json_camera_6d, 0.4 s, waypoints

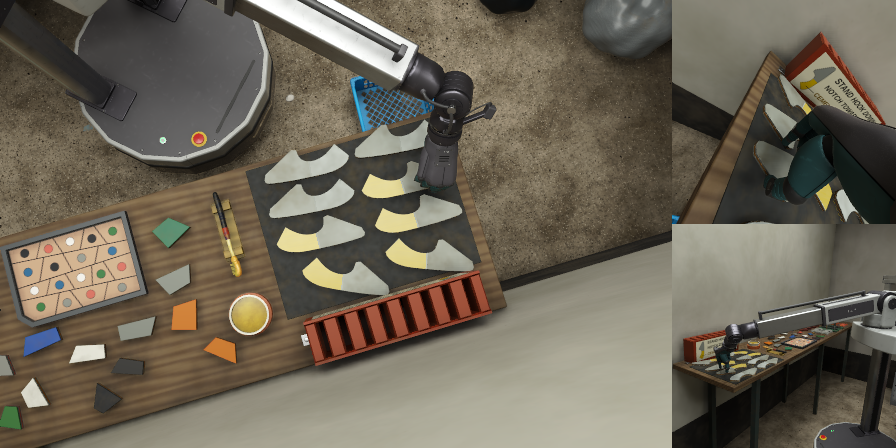R 207 -104 1324, -12 9 99, 3 100 -9, 27, tips 15 16 122, 15 79 123, 7 37 86, -9 32 78, -18 32 70. Base. Camera 2144, 0 -9 -100
{"arm": {"position": [0.207, -0.104, 1.324], "rotation": [0.992, -0.020, 0.121, 0.030, 0.996, -0.087], "gripper": 0.027, "thumb": [0.015, 0.016, 0.122], "index": [0.015, 0.079, 0.123], "middle": [0.007, 0.037, 0.086], "ring": [-0.009, 0.032, 0.078], "little": [-0.018, 0.032, 0.070]}, "base": [0.000, 0.000, 0.000]}

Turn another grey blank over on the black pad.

{"arm": {"position": [0.207, -0.102, 1.342], "rotation": [0.993, -0.016, 0.118, 0.027, 0.996, -0.088], "gripper": 0.027, "thumb": [0.015, 0.016, 0.122], "index": [0.015, 0.079, 0.123], "middle": [0.007, 0.037, 0.086], "ring": [-0.009, 0.032, 0.077], "little": [-0.018, 0.032, 0.071]}, "base": [0.000, 0.000, 0.000]}
